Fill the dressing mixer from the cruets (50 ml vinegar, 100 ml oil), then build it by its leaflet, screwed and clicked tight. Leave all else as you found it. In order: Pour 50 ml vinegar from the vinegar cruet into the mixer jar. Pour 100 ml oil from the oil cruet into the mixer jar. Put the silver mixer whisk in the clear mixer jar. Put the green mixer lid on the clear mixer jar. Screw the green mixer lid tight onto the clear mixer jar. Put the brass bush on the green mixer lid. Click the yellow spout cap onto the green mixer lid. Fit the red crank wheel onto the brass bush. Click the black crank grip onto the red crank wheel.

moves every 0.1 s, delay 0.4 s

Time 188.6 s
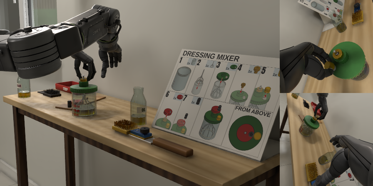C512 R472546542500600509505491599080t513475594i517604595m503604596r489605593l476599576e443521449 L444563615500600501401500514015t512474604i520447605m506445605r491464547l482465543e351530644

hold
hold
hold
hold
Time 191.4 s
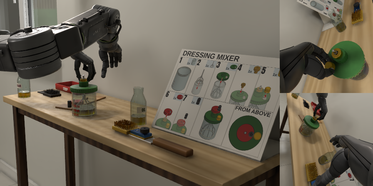C512 R472546542500600509505491599080t513475594i517604595m503604596r489605593l476599576e443521449 L444564615499600501401499514016t514475605i520447605m506446605r491464547l482465543e351531644

hold
hold
hold
hold
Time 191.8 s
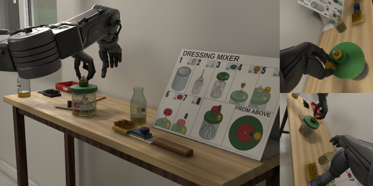C512 R472546542500600509505491599080t513475594i517604595m503604596r489605593l476599576e443521449 L444563615499600501401499514016t514475605i520447605m506446605r491464547l482465543e351530644

hold
hold
Lt500483494m499508497
hold
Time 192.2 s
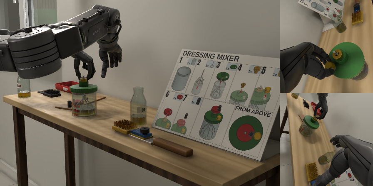C512 R472546542500600509505491599080t513475594i517604595m503604596r489605593l476599576e443521449 L443563615499600501401499514016t514475605i520447605m506446605r491464547l482465543e351530644

hold
hold
hold
hold
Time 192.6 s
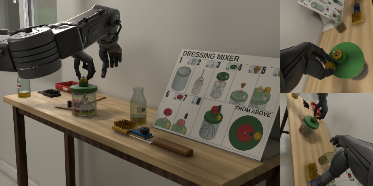C512 R472546542500600509505491599080t513475594i517604595m503604596r489605593l476599576e443521449 L443563615499600501401499514015t513475605i520447605m505446605r491464547l482465543e351530644

hold
hold
hold
hold
